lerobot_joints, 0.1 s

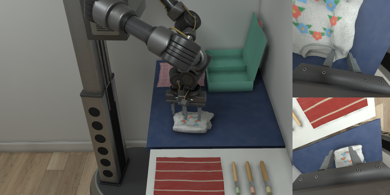R joints 78 32 -123 110 -55 -22 -106, 400 -243 142, 1 0 -100, -100 -1 -1, 46. L joints 47 -10 -106 68 -65 -37 76, 310 -64 17, 0 -1 -100, -100 -2 0, 38. Torso joints 935. Base. Camera 555 -1422 1093, -23 78 -57, 97 22 -9
{"right_j1.pos": 78.4, "right_j2.pos": 32.3, "right_j3.pos": -123.0, "right_j4.pos": 110.2, "right_j5.pos": -55.3, "right_j6.pos": -22.3, "right_j7.pos": -106.4, "right_grip.pos": 41, "left_j1.pos": 46.8, "left_j2.pos": -10.1, "left_j3.pos": -105.5, "left_j4.pos": 67.8, "left_j5.pos": -65.1, "left_j6.pos": -36.6, "left_j7.pos": 76.4, "left_grip.pos": 35, "t1.pos": 934.9, "forward.pos": 0.0, "left.pos": 0.0, "turn_left.pos": 0.0}

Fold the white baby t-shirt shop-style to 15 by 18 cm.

{"right_j1.pos": 78.4, "right_j2.pos": 32.3, "right_j3.pos": -123.0, "right_j4.pos": 110.2, "right_j5.pos": -55.3, "right_j6.pos": -22.3, "right_j7.pos": -106.5, "right_grip.pos": 41, "left_j1.pos": 46.5, "left_j2.pos": -10.3, "left_j3.pos": -105.8, "left_j4.pos": 67.0, "left_j5.pos": -64.4, "left_j6.pos": -36.5, "left_j7.pos": 75.8, "left_grip.pos": 35, "t1.pos": 934.8, "forward.pos": 0.0, "left.pos": 0.0, "turn_left.pos": 0.0}
